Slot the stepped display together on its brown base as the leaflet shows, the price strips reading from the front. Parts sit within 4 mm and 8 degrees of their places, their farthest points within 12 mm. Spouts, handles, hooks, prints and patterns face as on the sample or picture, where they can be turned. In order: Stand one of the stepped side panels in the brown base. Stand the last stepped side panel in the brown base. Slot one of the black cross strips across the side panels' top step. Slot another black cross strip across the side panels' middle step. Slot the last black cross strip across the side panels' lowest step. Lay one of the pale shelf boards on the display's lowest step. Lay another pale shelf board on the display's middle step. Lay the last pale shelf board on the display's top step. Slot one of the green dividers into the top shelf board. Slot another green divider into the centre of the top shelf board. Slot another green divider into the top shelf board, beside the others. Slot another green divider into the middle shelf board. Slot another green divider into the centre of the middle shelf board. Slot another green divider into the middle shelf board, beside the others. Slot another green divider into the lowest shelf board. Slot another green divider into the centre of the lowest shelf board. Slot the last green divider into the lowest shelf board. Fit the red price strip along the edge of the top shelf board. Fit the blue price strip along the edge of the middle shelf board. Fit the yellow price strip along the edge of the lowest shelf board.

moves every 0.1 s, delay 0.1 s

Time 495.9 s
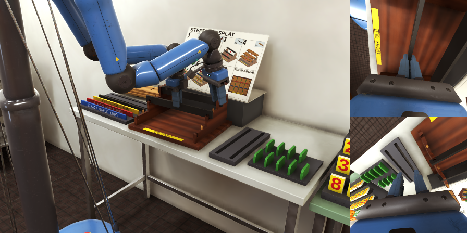C523 R542608544521597512450500587030e458575510 L505631592505600506558492581007e422569593

L498504499
L497502497
L497502496
L496502496
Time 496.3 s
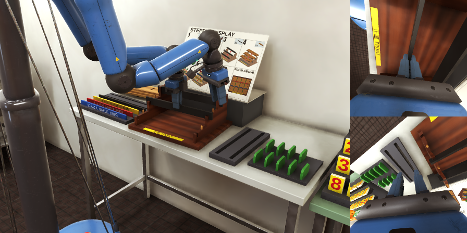C523 R542608544521597512450500587030e458575510 L504632592505600507558491581007e422569593

L497502497
L498503498
L498504499
L499504500
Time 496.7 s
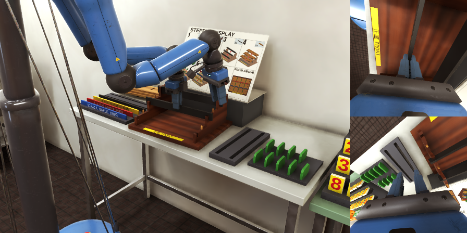C523 R542608544521597512450500587030e458575510 L504633592505600507558491581007e422569593

L499503500
hold
L499502500
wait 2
L499504500497501502500
L499506500494500504500
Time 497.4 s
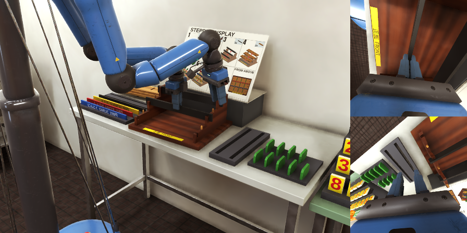C523 R542608544521597512450500587030e458575510 L504633592505600507558492581007e422569593

L500508500494500504500
L500509500
L500509501
L500508500
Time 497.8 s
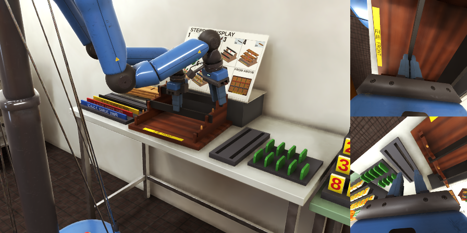C523 R542608544521597512450500587030e458575510 L504636592501600500558500582007e425568594

L500508500
hold
hold
L500505500
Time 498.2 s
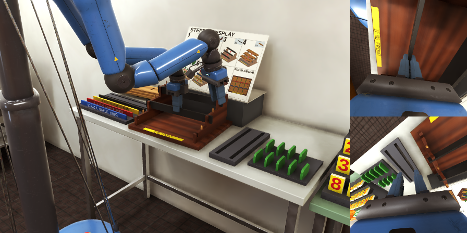C523 R541608544521597512450500587030e458575510 L504636592501600500558500582007e425567594

L500502500499501500519
hold
L500501500
L500501500500500500500
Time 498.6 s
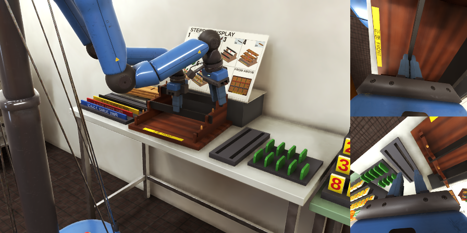C523 R542608544521597512450500587030e458575510 L504636592500600499558500582007e425568594

hold
hold
L500498500
L500491500
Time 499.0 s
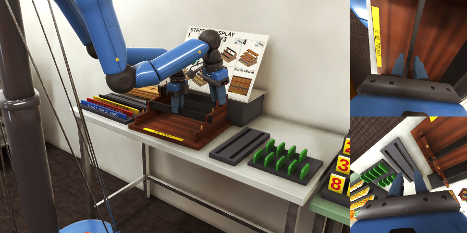C523 R542608544521597512450500587030e458575510 L505637592500600499558500582026e425568594

L499483501
L493481505500501500500
L485484511
L475491519
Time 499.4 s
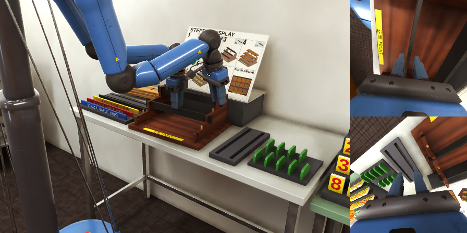C523 R542608544521597512450500587030e458575510 L503631593500600499558500581026e423569594

L465497527500501500500
L460500531500502500500
L458501532
L458501532501502501500
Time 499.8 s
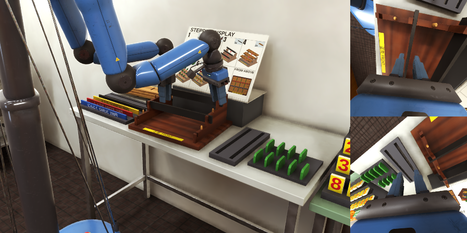C523 R542608544521597512450500587030e458575510 L487628605501600499560500580026e404575597

L458500532501502501500
L459500532
L459501533501501500500
L460503534501502500500
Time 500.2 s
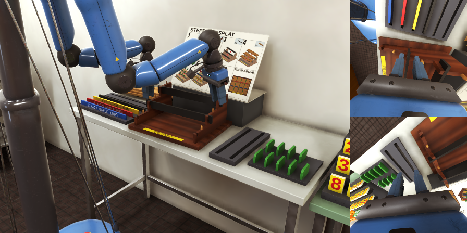C523 R542608544521597512450500587030e458575510 L467629619501600499562500579026e389577596

L462505536500502501500
L465508538
L468512540501501501500
L471515541
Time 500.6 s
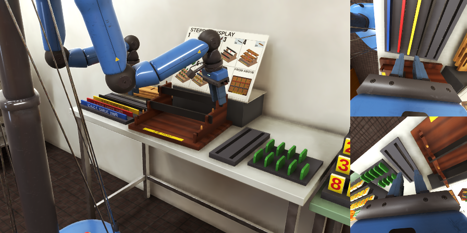C523 R542608544521597512450500587030e458575510 L450631634500600499563501577026e381577593

L474517542
L479517541
L482517538
L486516532
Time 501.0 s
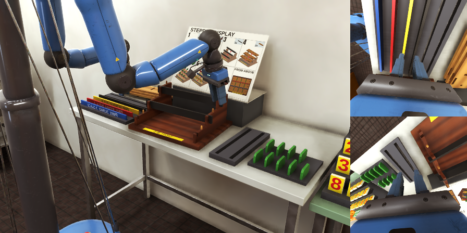C523 R542608544521597512450500587030e458575510 L438638651500600499564501577026e384577594

L490515524
L495513515
L498511506
L499508502
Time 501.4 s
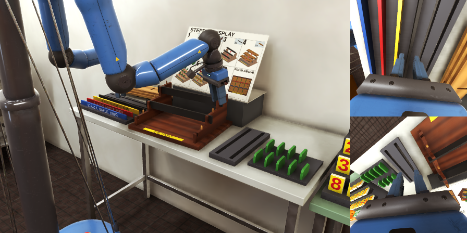C523 R542608544521597512450500587030e458575510 L434645660500600500564500577026e386577597

L500505501
hold
hold
hold
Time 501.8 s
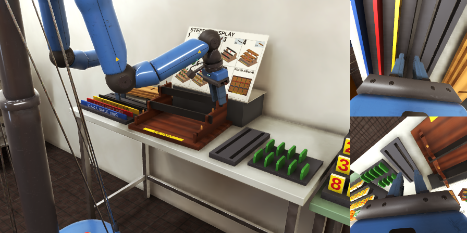C523 R542608544521597512450500587030e458575510 L434647660500600500564500577026e386577598

L500508499
L500516499
L500517500
L499513500
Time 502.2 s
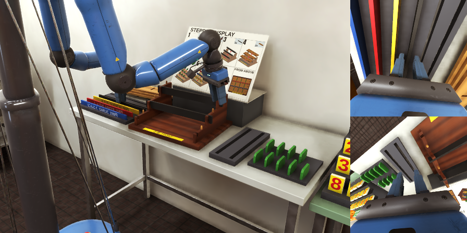C523 R542608544521597512450500587030e458575510 L434652660499600500564500577026e387577598

L499507500
hold
hold
L500499500500500500474
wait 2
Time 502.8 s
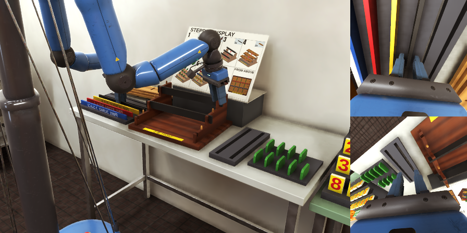C523 R542608544521597512450500587030e458575510 L434654660499600500564500577026e387577598

hold
hold
hold
L500498500
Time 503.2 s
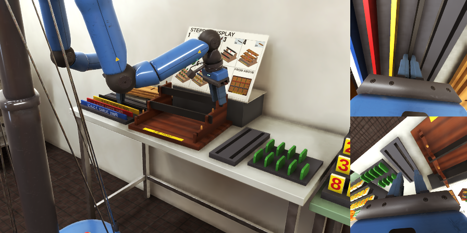C523 R542608544521597512450500587030e458575510 L434654660499600500564500577007e387577598

L500491500
L500482499
L498475494
L496472486500499499500
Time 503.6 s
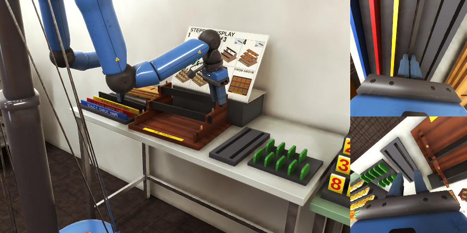C523 R542608544521597512450500587030e458575510 L434648660500600500564500577007e386577598

L492477473501498499500
L487484460502498499500
L485487453502498498500
L486487451502498498500
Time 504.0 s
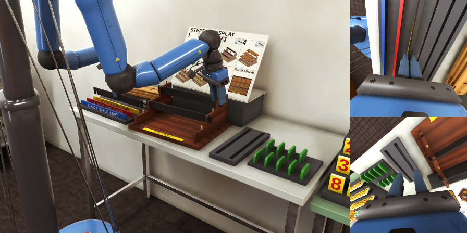C523 R542608544521597512450500587030e458575510 L430639646501600503562497579007e378577588

L488487451502497498500
L493488452501497498500
L507490454500498498500
L521493456500499499500
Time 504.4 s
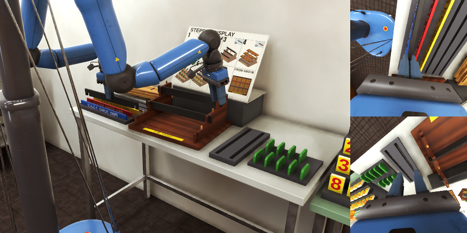C523 R542608544521597512450500587030e458575510 L427634624504600506558493581007e360572578

L532497461
L540500465
L544500467
L544500467
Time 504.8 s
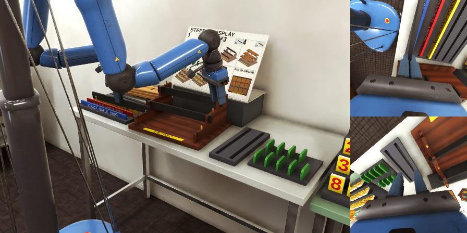C523 R542608544521597512450500587030e458575510 L442632608504600507558492581007e359574590

L543500467
L543499467
L543499467
L543499467
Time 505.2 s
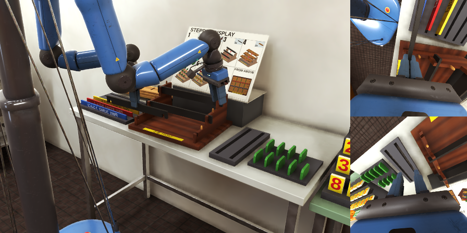C523 R542608544521597512450500587030e458575510 L464632593504600507558492581007e382577595

L543499468
L542499469
L538499471
L532499475
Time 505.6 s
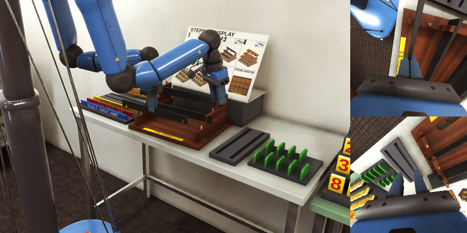C523 R542608544521597512450500587030e458575510 L483632580504600507558493581007e402576591

L525502480
L517505486
L509509493
L503511498
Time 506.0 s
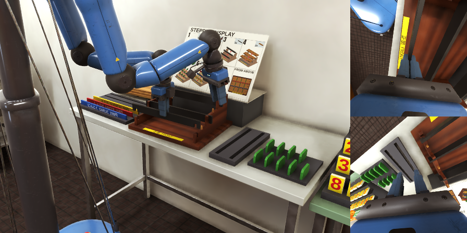C523 R542608544521597512450500587030e458575510 L491635574504600506558493581007e411573589

L500508500
L500504500
L499502500
hold
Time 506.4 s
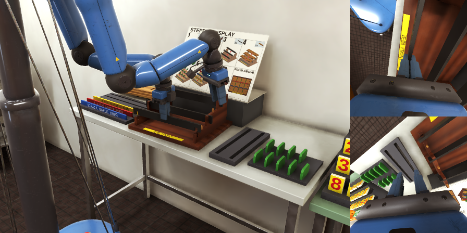C523 R542608544521597512450500587030e458575510 L491637574504600506558493581007e411573588

hold
hold
L500501501
L500503501
L501504501
